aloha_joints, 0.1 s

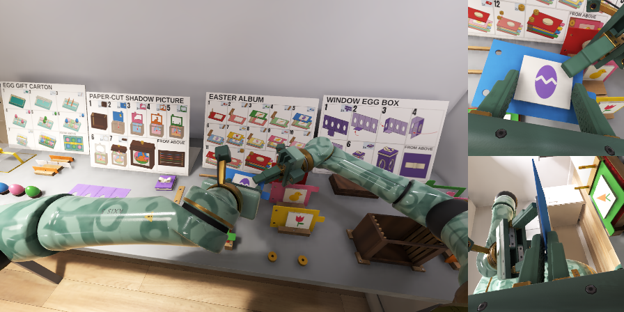R joints 35 59 -30 98 -60 84 -27, 450 -211 166, -4 99 -12, 14 -11 -98, 6. L joints 91 3 -91 115 54 -89 -78, 441 -162 173, 60 -55 -58, -67 -74 1, 65. Torso joints 261. Base. Head -22 39. Camera 178 -33 507, 72 -29 -63, -38 -93 0
[1.589, 0.057, -1.591, 2.013, 0.947, -1.558, -1.356, 0.59, 0.615, 1.032, -0.516, 1.719, -1.051, 1.467, -0.468, 0.05, 0.261, 0.000, 0.000, 0.000, -0.388, 0.680]

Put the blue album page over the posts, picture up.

[1.589, 0.057, -1.591, 2.013, 0.947, -1.558, -1.355, 0.50, 0.613, 1.032, -0.516, 1.720, -1.051, 1.466, -0.468, 0.22, 0.261, 0.000, 0.000, 0.000, -0.387, 0.680]
